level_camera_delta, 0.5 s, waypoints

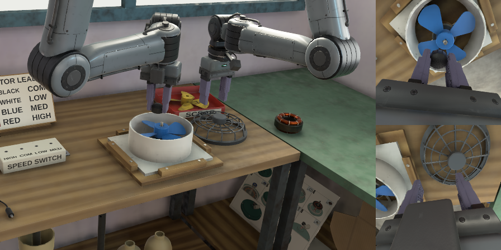R 136 572 1411, -1 100 -1, 80 1 60, 62. L -20 548 1258, 0 100 -1, 98 0 -20, 30. Base. Camera 696, 5 43 90, 99 -11 0

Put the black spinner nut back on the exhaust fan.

R531547532501504499500 L515529511500504500471 B500500500
